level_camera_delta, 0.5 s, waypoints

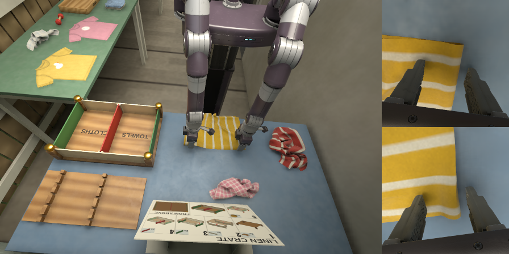R 54 815 455, 0 100 1, -6 1 -100, 58. L 309 812 445, 0 100 0, -6 0 -100, 58. Base. Camera 1644, 5 83 55, 100 -6 0

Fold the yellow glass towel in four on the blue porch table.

R499514502 L500514500500500500500 B500500500
